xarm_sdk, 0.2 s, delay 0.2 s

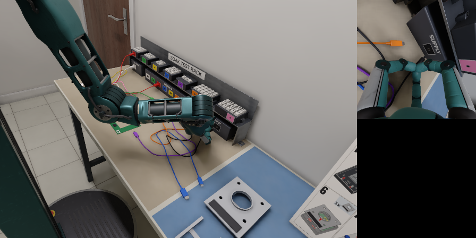R 492 -232 34, 69 -2 -73, 34 -88 35, 1, tips 0 -9 137, 5 3 135, -9 5 137. Base. Camera -30 -603 554, 56 57 -60, 76 -64 9
arm.set_servo_cartesian([492.2, -231.7, 33.8, 154.6, -36.3, 36.8])
arm.set_gripper_position(3)
arm.move_thumb(0.0, -9.5, 136.7)
arm.move_index(5.3, 3.1, 134.6)
arm.move_middle(-8.7, 5.0, 136.7)
base.move(0.0, 0.0, 0.0)

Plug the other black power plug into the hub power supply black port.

arm.set_servo_cartesian([506.3, -228.5, 30.8, 154.3, -36.5, 38.2])
arm.set_gripper_position(1)
arm.move_thumb(0.0, -3.5, 132.5)
arm.move_index(0.3, 0.1, 131.4)
arm.move_middle(-0.7, 0.0, 130.6)
